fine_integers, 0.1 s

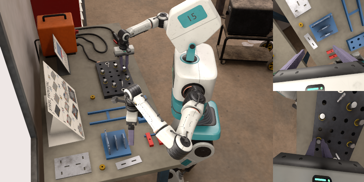R 455 -325 43, 0 0 -100, 95 33 0, 23. L 337 355 178, 0 0 -100, 0 -100 0, 128. Base. Camera 258 1327 1308, 5 -75 -66, -100 -8 2
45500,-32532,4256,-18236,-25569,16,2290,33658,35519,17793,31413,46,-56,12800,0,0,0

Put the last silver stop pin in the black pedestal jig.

45501,-32531,4156,-18241,-25569,24,3990,33665,35517,17796,31414,48,-64,12800,-1,2,1
